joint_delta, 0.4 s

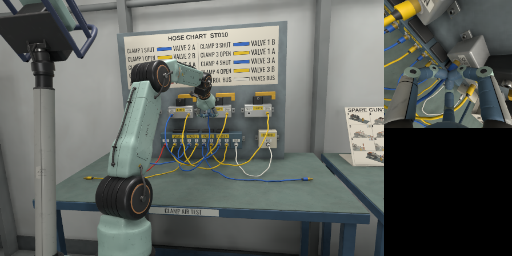R joints 20 14 75 20 40 37, 645 -179 257, 67 -6 -74, 28 -90 33, 2, tips 0 -9 131, 7 3 127, -6 7 132. Torso joints 151. Base. Camera -699 -310 463, 97 16 -19, 15 -99 -4

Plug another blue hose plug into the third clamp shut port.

R501499501501500499498t500506496i498500499m509491492 B500500500
